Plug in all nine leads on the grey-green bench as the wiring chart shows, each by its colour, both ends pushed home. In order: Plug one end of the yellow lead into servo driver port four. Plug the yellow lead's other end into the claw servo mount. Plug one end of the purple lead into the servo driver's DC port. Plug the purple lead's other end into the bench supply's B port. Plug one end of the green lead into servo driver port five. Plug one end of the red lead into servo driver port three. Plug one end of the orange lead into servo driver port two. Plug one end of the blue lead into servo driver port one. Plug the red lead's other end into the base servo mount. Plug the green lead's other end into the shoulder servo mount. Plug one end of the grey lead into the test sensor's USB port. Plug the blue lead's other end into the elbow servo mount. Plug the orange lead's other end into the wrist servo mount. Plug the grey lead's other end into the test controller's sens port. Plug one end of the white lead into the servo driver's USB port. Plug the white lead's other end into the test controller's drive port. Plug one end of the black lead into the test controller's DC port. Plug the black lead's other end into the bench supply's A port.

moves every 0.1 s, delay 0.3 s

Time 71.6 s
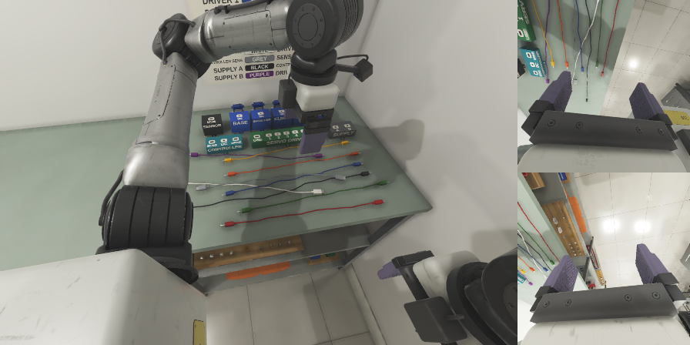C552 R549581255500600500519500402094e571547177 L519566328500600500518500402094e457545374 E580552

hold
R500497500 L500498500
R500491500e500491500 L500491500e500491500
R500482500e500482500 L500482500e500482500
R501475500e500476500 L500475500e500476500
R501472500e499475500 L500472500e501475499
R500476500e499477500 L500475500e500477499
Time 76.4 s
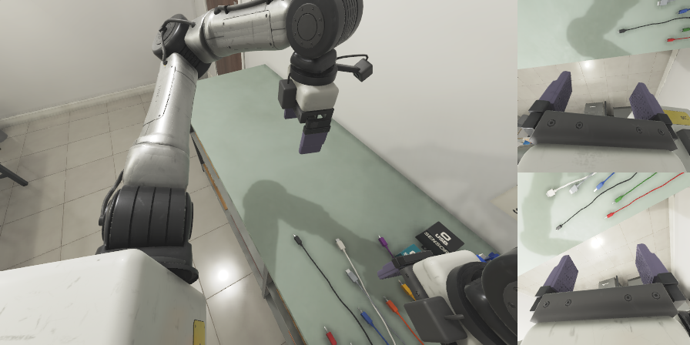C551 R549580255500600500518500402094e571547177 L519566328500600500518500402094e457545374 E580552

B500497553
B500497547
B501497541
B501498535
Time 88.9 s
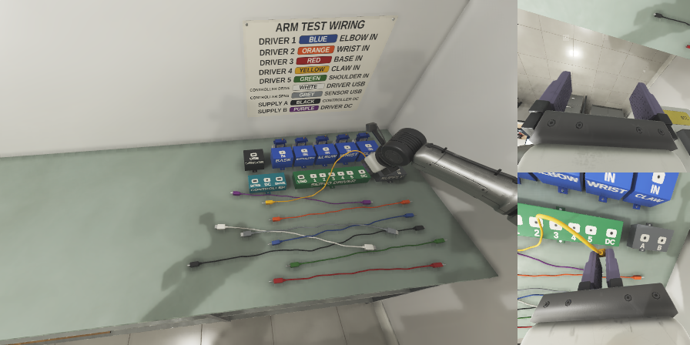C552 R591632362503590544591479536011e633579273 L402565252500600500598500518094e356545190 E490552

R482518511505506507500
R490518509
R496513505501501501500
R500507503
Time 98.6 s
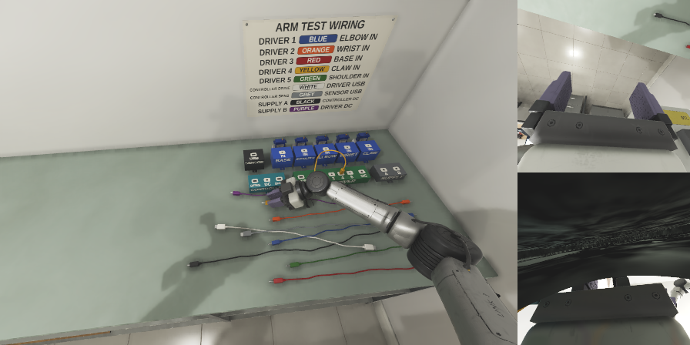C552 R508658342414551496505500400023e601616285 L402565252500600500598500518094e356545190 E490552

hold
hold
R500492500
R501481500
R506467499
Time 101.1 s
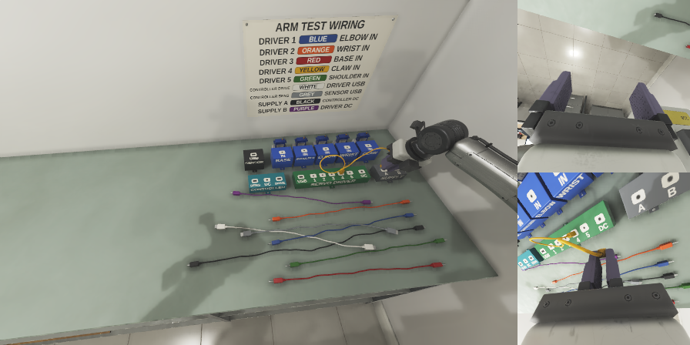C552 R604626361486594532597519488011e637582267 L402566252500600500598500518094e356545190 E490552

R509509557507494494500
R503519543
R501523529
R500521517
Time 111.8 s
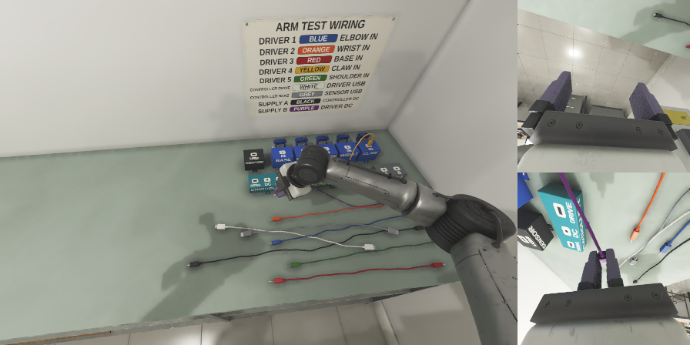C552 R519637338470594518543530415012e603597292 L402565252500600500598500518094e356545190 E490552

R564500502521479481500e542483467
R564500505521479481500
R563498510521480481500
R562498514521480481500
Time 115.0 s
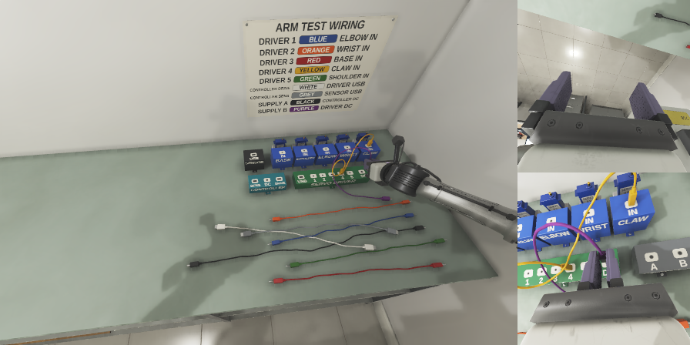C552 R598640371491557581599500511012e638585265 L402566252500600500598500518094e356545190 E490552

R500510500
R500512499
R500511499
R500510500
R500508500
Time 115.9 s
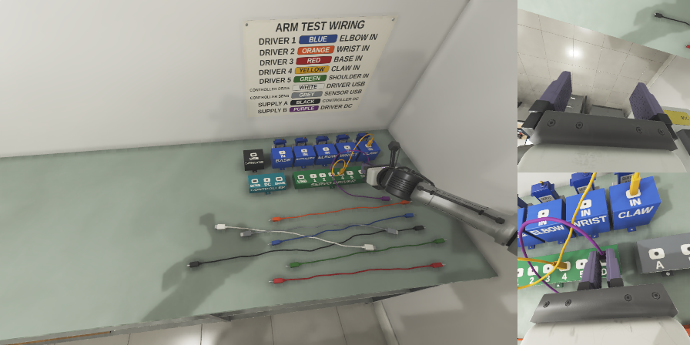C552 R598646371491557581599500511012e637588266 L402566252500600500598500518094e356545190 E490552

R500504500
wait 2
R500505499
hold
R500507499
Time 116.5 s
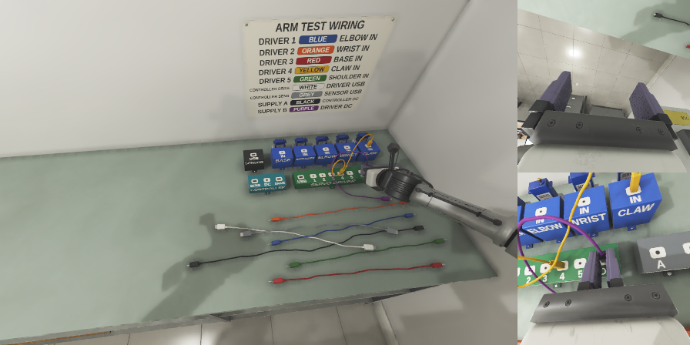C552 R598647371490557582599501511012e637589266 L402566252500600500598500518094e356545190 E490552

R500509499
R500510498
R500511498
hold
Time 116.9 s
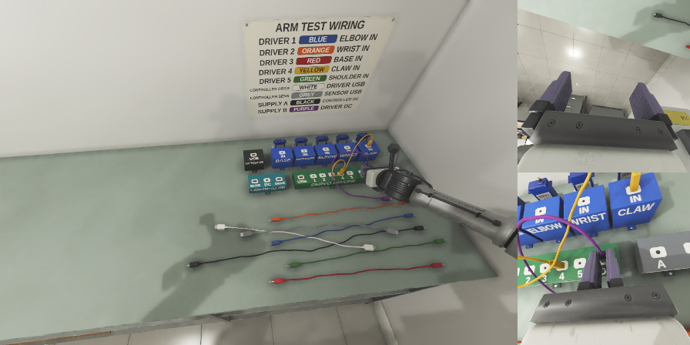C552 R598648371490556582599501511012e637590266 L402566252500600500598500518094e356545190 E490552

hold
R500507498
hold
hold
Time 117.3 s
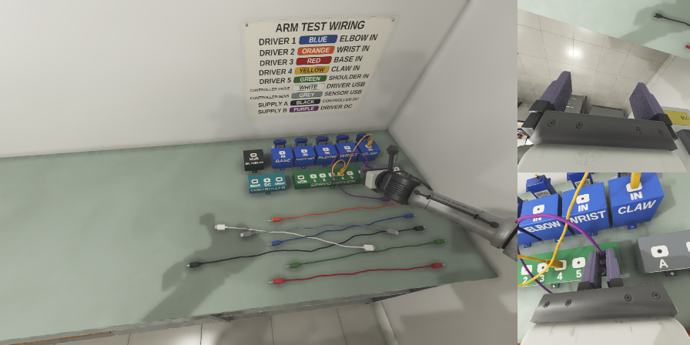C552 R598649371490556582599501511012e637591265 L402566253500600500598500518094e356545190 E490552

R500504498
R500501498498500499511
hold
hold
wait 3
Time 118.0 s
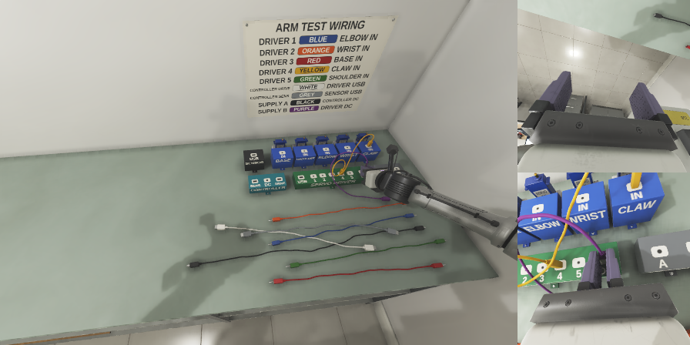C552 R598649371491557582599500511013e637590266 L402566252500600500598500518094e356545190 E490552

R500499499
R500496494
R501493489499499498500
R502493487494496493500
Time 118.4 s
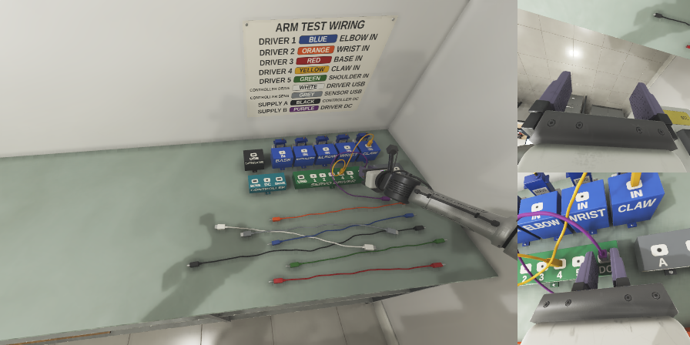C552 R598649370491558581599500511023e637590266 L402565252500600500598500518094e356545190 E490552

R502494487488493487500
R502495489483490482500
R502496488481489479500
R502496488479488478500
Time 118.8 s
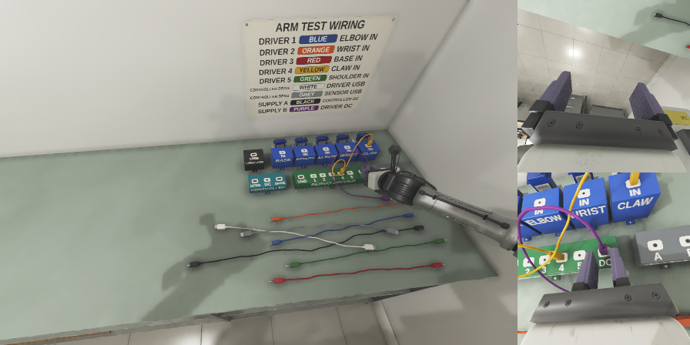C552 R599647366492562578599494515023e639585264 L402566252500600500598500518094e356545190 E490552

R502496487478487478500
R502496488478487477500e488486518
R502496488479487477500
R502494488479488477500
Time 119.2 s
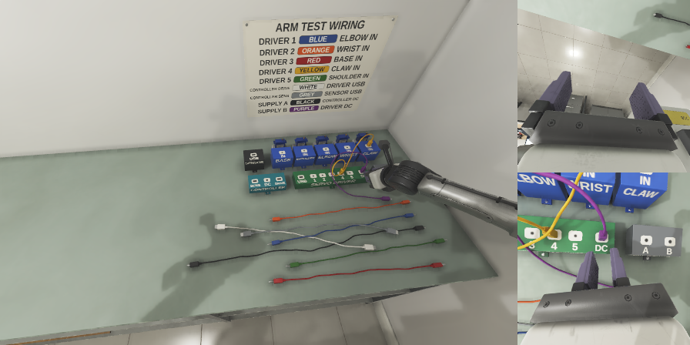C552 R600645362501579561592475531023e638580267 L402566252500600500598500518094e356545190 E490552

R503494488479488477500
R502493488479488476500
R501493489479487476500
R500493489479487477500
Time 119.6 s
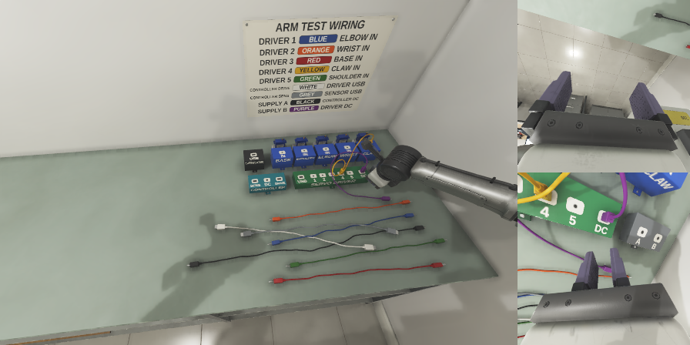C552 R601643357519591537573461556023e633575274 L402565252500600500598500518094e356545190 E490552

R499492490479488477500e477491522
R498493490479488476500
R498494491479488476500
R500499492479488477500
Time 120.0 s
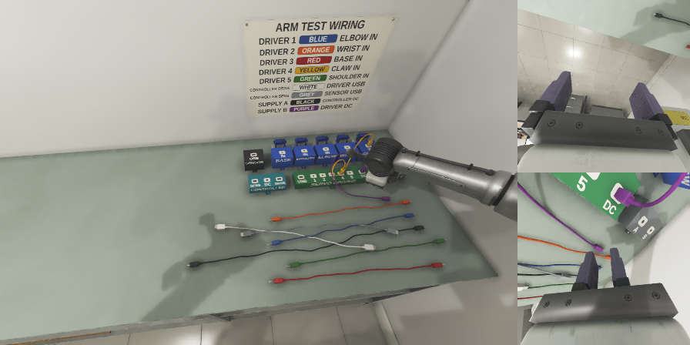C552 R601640352544588516547461579023e626573281 L402565252500600500598500518094e356545190 E490552

R503503494480488478500
R505506497482489480500
R506506499484491482500
R506508499487493486500
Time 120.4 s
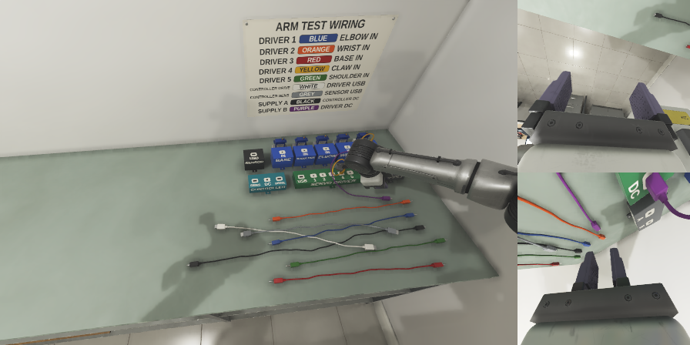C552 R601638348570572502521476595023e616570289 L402565252500600500598500518094e356545190 E490552

R507510499491494490500
R507510499495497494500
R506508500
R504505501
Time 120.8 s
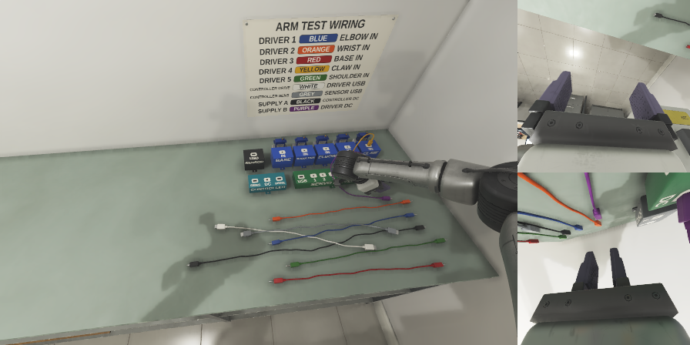C552 R603640347586552498504496600023e608573294 L402565252500600500598500518094e356545190 E490552

R502503500
hold
hold
hold
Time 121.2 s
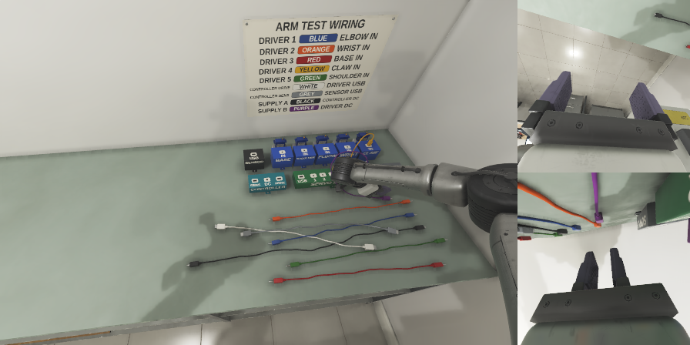C552 R606644347588547499502500600023e607575295 L402565252500600500598500518094e356545190 E490552

R507500500
R515502500500501500500e505497497
R523510499500503500500
R525519499500504500500
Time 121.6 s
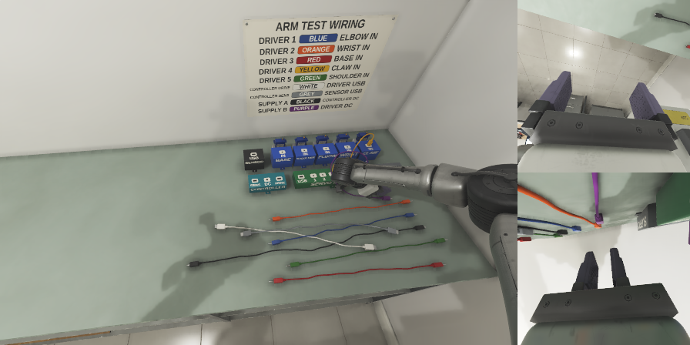C552 R606644347588547499501500600023e607575295 L402565252500600500598500518094e356545190 E490552

R517525499
R506525499
R499520500
R498513501
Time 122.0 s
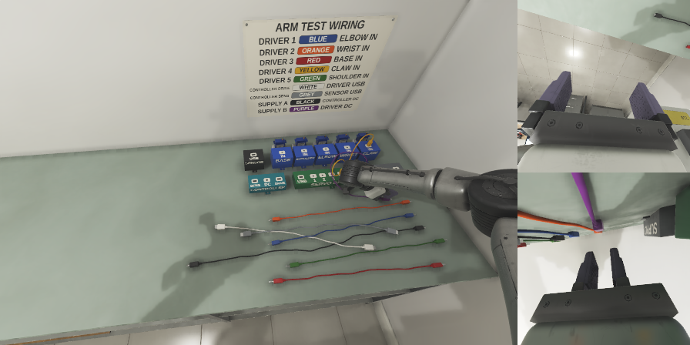C552 R615649347588547495506500600023e609577294 L402565252500600500598500518094e356545190 E490552

R499506501
R500502500
hold
R500501500500500500477
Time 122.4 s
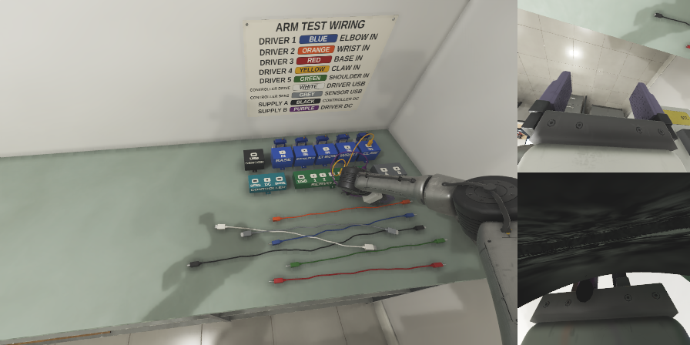C552 R615657347588547495506500600023e606583294 L402565252500600500598500518094e356545190 E490552

hold
R500500500
hold
hold
hold
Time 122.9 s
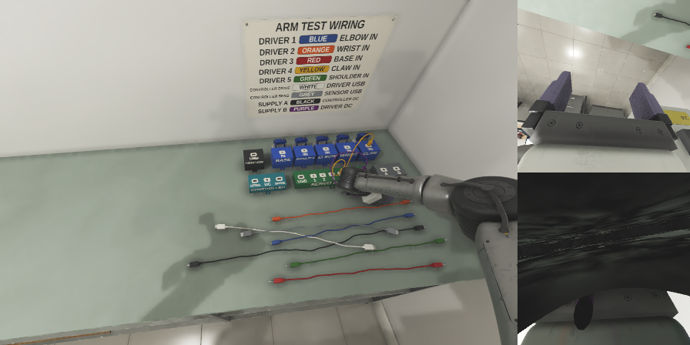C552 R615657347588547495506500600023e606583294 L402565252500600500598500518094e356545190 E490552

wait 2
R500493500
R500485500501501501500
R501476501504504505500
R502473501508508509500
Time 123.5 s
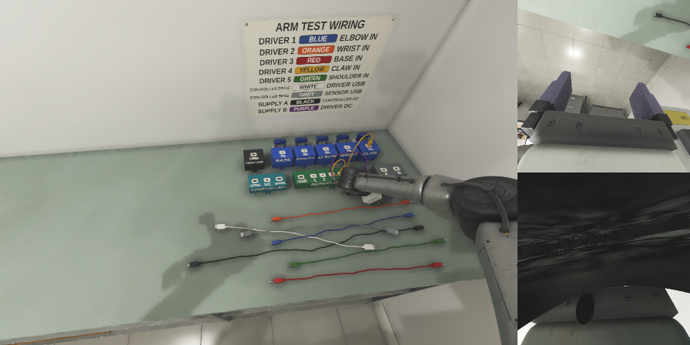C552 R615657347588547495506500600012e606583294 L402565252500600500598500518094e356545190 E490552

R503475502513513514500e520480489
R503480504517516517500
R505482506519518519500
R507484507519518520500
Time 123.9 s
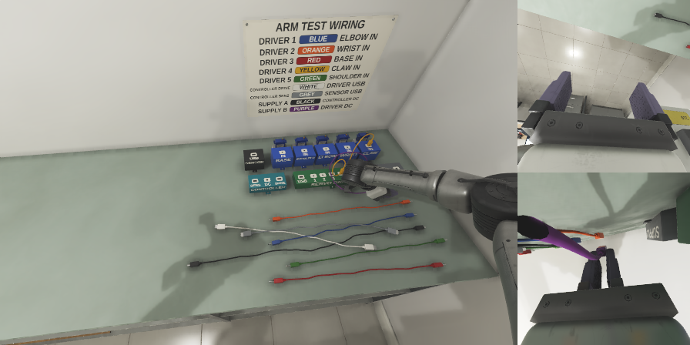C552 R616649347585553493511495599012e611578292 L402565252500600500598500518094e356545190 E490552

R509487509519518520500
R510488511519518520500
R511490513519518520500
R512490514520517520500
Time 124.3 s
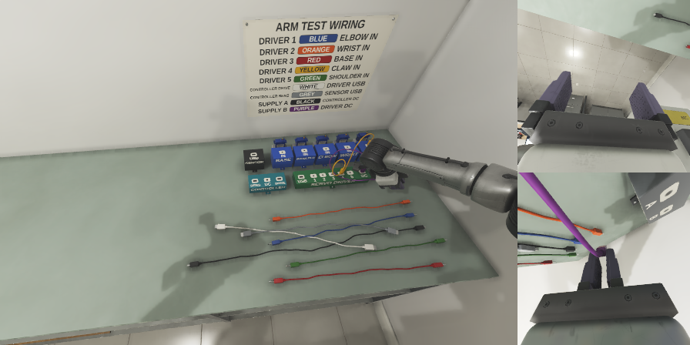C552 R617641349566575491538477590012e620572286 L402565252500600500598500518094e356545190 E490552

R513492515520517520500
R513492515519518520500
R514494516519518520500e514500484
R514495517519518520500e513500483
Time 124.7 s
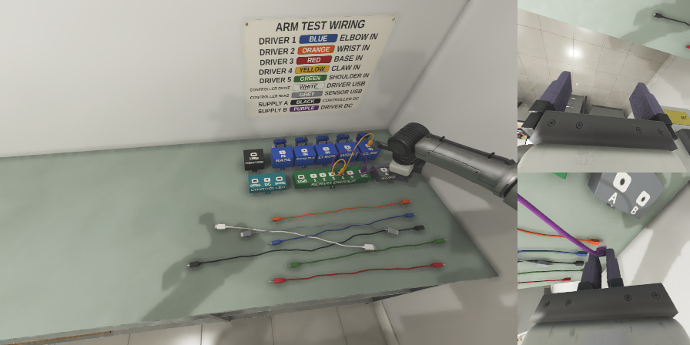C552 R622636354540592500567470569012e628572279 L402565252500600500598500518094e356545190 E490552

R514496517520517520500
R513498517519517519500
R512501517517516518500
R510505517515513515500
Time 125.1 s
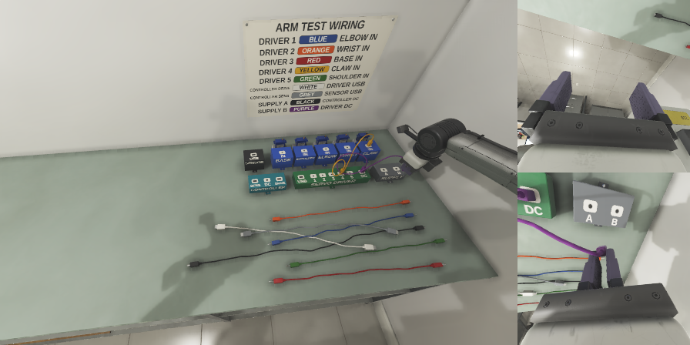C552 R627634361515597519589478541012e634572273 L402566252500600500598500518094e356545190 E490552

R508513517511509510500
R506519515506505506500
R502518511503502503500
R500512506
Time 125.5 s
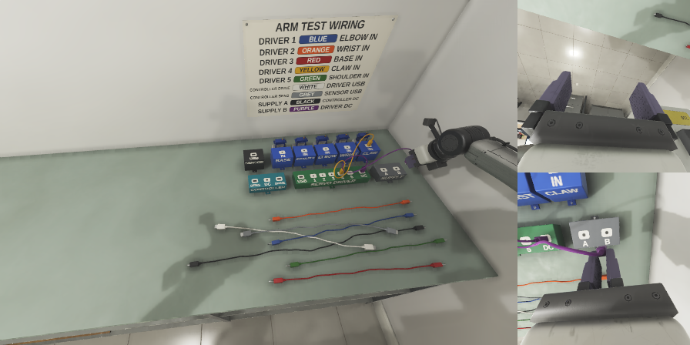C552 R632634368498591541599495516012e637575269 L402566252500600500598500518094e356545190 E490552

R500506502
R500503501
hold
hold
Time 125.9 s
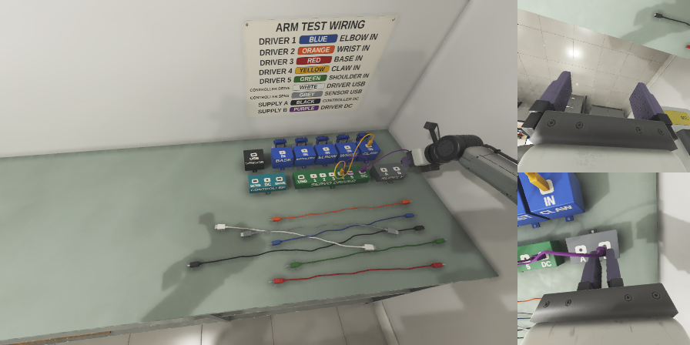C552 R634640372495588547599500511012e634579272 L402565252500600500598500518094e356545190 E490552

hold
R499505500
R499510500
R499512500
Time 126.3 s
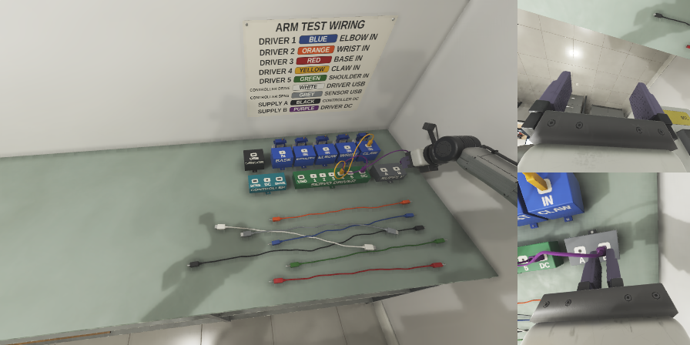C552 R634641373495588547599500511012e634580272 L402565252500600500598500518094e356545190 E490552

R500511500
R500510500
R501508500500501500500
R501508500
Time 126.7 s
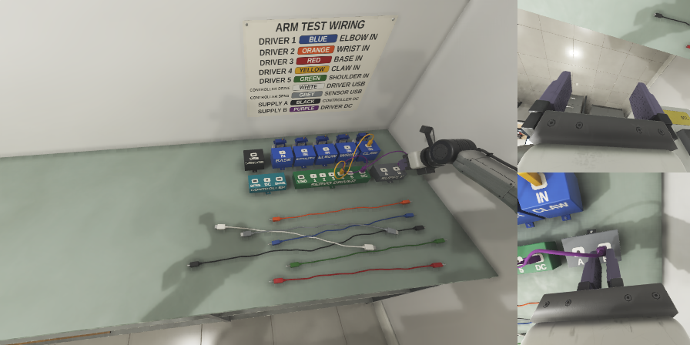C552 R633645373495588547599500512012e633581273 L402565252500600500598500518094e356545190 E490552

R500508499
R500506499
hold
hold
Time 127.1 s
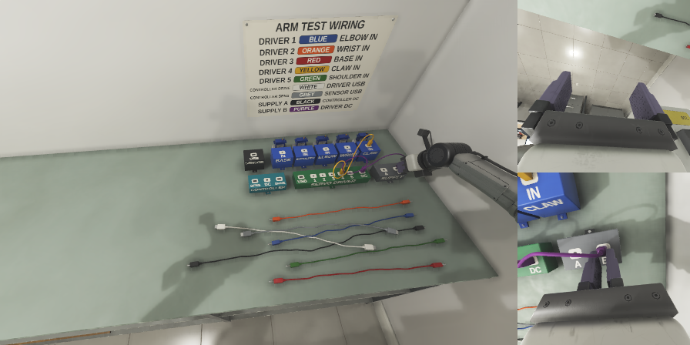C552 R633648373495588547599500511012e632583273 L402566252500600500598500518094e356545190 E490552

R500505499
R500506498
R500507498
R500508498
R500510498
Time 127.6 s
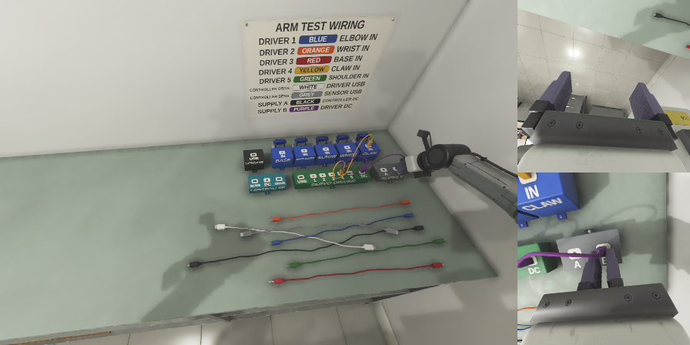C552 R633649373495588547599500511012e633583273 L402566252500600500598500518094e356545190 E490552

R500511498
R500511498
hold
hold
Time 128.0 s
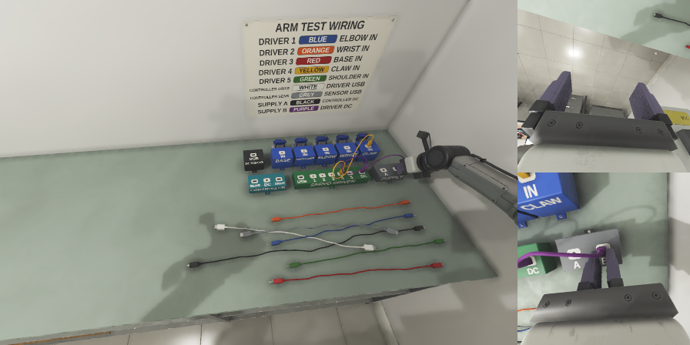C552 R633650373495588548599500511012e633584272 L402566253500600500598500518094e356545190 E490552

R500504497
R500501497498500500511
R500500497
hold
hold
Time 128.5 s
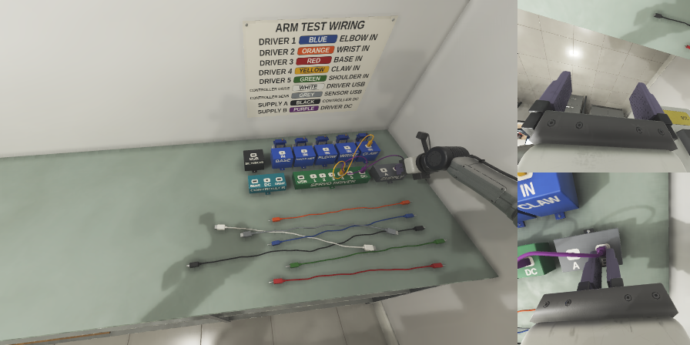C552 R634650373495588548599500511012e633584273 L402566253500600500598500518094e356545190 E490552

R500499500
R500494498e503492497
R500487492
R496478483
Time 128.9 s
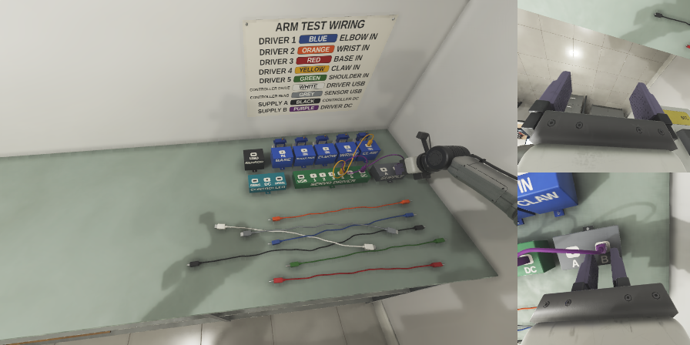C552 R634650372495588546599500511023e633584273 L402565252500600500598500518094e356545190 E490552

R489474475499501501500
R475477465494505505500
R463484458488510509500
R457492457483515513500
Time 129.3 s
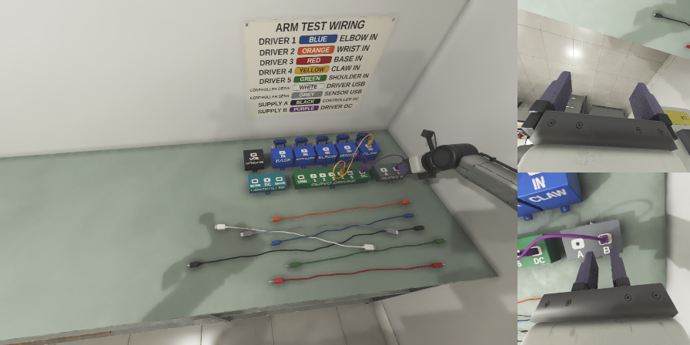C552 R632644367495588547599500511023e636580269 L402566252500600500598500518094e356545190 E490552

R457497460480518516500
R458501463478519518500
R458501464478519518500
R457502464478519518500
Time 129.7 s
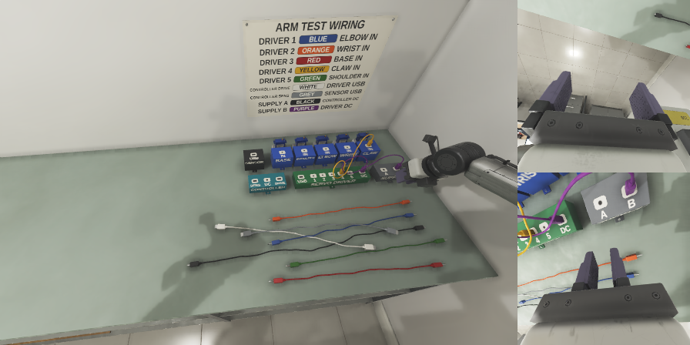C552 R618638351489594532599514493023e643575260 L402566252500600500598500518094e356545190 E490552

R456502464478518518500e501498499
R456503464477518518500
R456502465477519518500
R456503466478519517500
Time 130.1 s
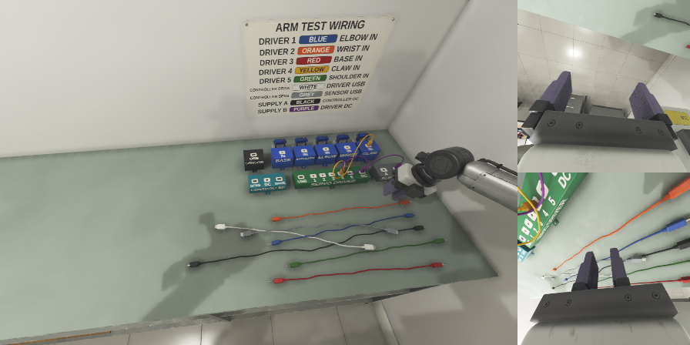C552 R601638336471595509587530461023e644575258 L402566252500600500598500518094e356545190 E490552

R456502466478519517500
R455502467478519518500
R456503468478520518500
R456504468478520518500
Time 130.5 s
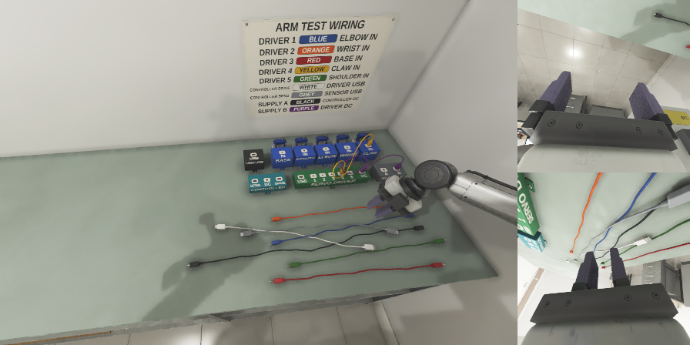C552 R583639322449586491565532431023e644576257 L402565252500600500598500518094e356545190 E490552

R456504468478519518500
R454505468479518517500
R454507469481517516500e498509502
R455510470486513511500
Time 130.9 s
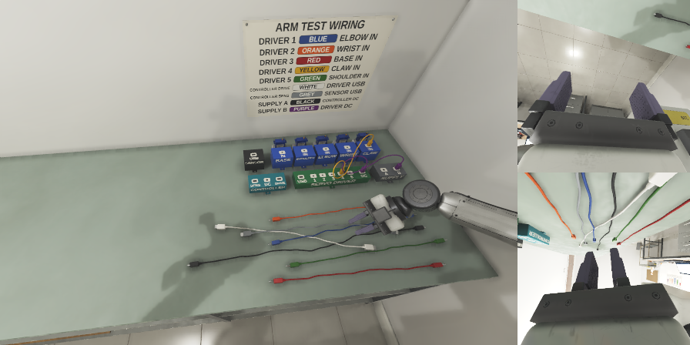C552 R565640308427566485536519408023e645579255 L402565252500600500598500518094e356545190 E490552

R460512474492507506500
R467515480497503503500
R475516487
R485513493
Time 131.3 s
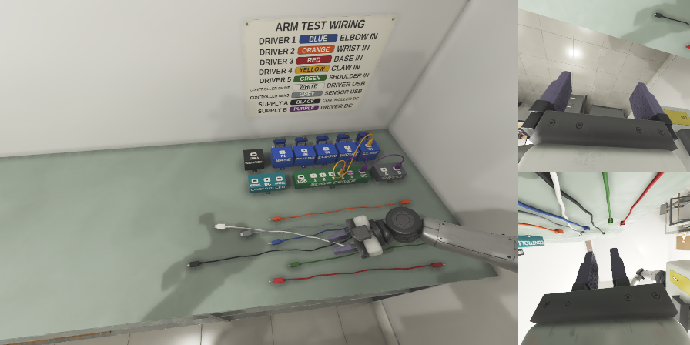C552 R547643296413549488514501401023e644582256 L402565252500600500598500518094e356545190 E490552

R492510497
R497506499
R498503500
hold
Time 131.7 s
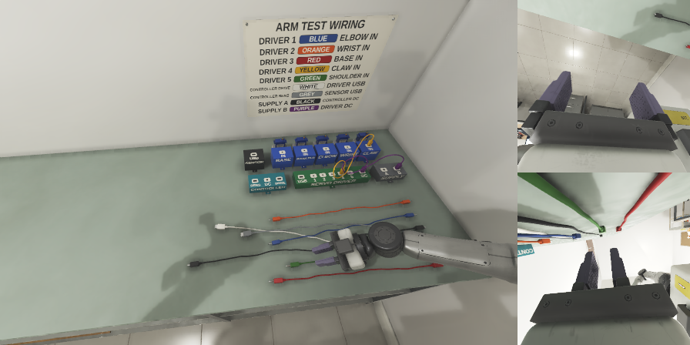C552 R538649291412547489512500401023e641587260 L402565252500600500598500518094e356545190 E490552

hold
hold
R495501499500499500500
R488502498
R479504498500498500500
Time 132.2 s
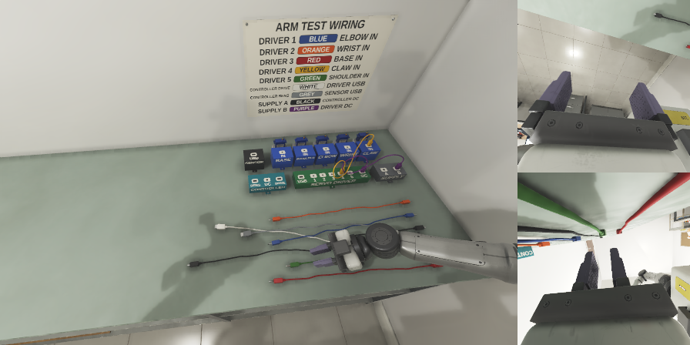C552 R537650291412547489512500401023e640588261 L402565252500600500598500518094e356545190 E490552

R474507497500497500500
R476511497
R482513497
R491511498
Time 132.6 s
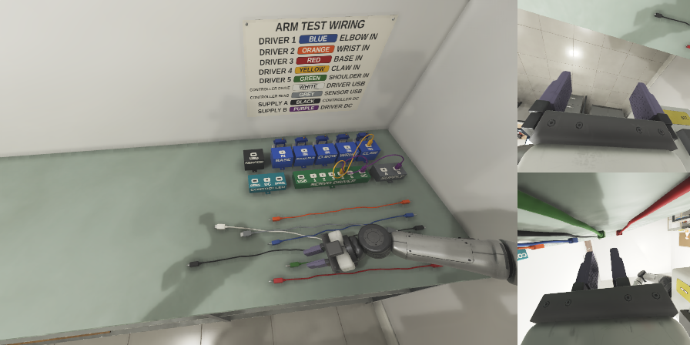C552 R532651290413547487515500401023e638590264 L402565252500600500598500518094e356545190 E490552

R497508499
R499504501
R500502500
R500501500
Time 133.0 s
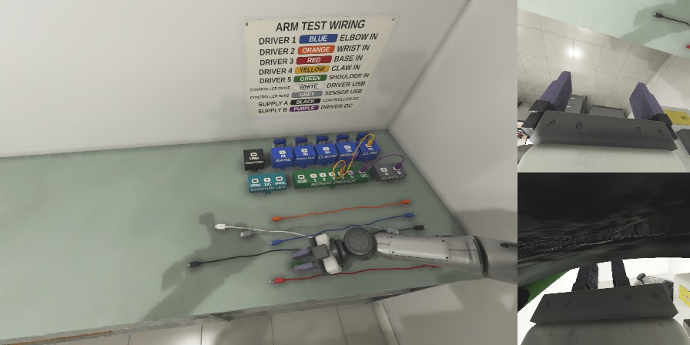C552 R525656289413547486516500401023e632594270 L402565252500600500598500518094e356545190 E490552

R500501500499500500477
hold
R500499500500500500500
hold
